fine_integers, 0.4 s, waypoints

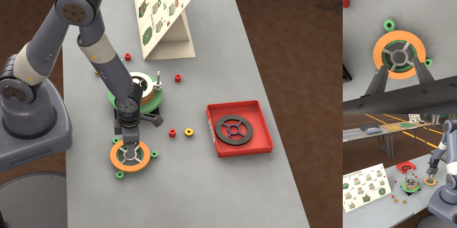R 310 -178 868, 0 -1 -100, -30 -95 1, 52. Base. Camera -95 -1137 2277, 31 56 -77, 90 -44 5
30992,-17792,86840,30980,-4723,40,5184,0,0,0

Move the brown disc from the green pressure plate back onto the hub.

31171,-17680,82492,30922,-5084,9,5184,-18,11,0
